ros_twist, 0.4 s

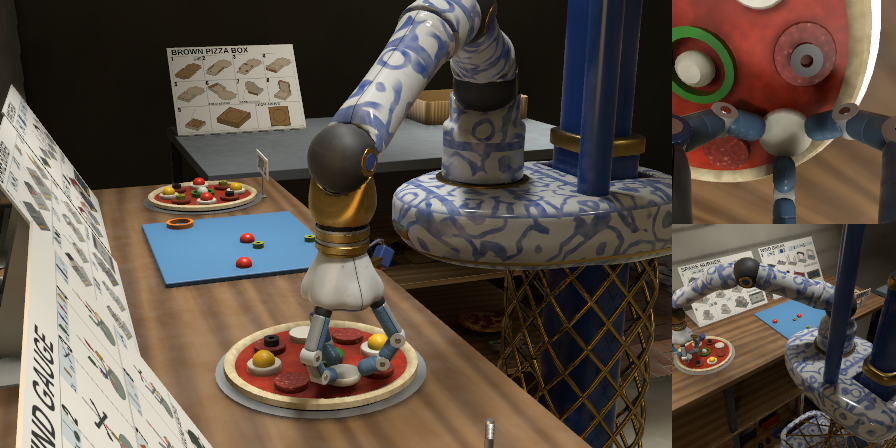R 464 440 30, 0 -2 -100, -15 99 -2, 33, tips 0 -24 133, 21 13 132, -22 13 133. Base. Camera 743 1281 459, -30 -91 -27, -95 31 -1

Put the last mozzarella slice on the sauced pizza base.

twist: {linear: {x: 0.001, y: 0.000, z: -0.030}, angular: {x: 0.00, y: 0.00, z: 0.00}}
gripper: {position: 0.019}
thumb: {thumb_x: 0.000, thumb_y: -0.013, thumb_z: 0.006}
index: {index_x: 0.015, index_y: 0.008, index_z: 0.007}
middle: {middle_x: -0.015, middle_y: 0.009, middle_z: 0.008}
cmd_vel: {linear: {x: 0.000, y: 0.000}, angular: {z: 0.000}}
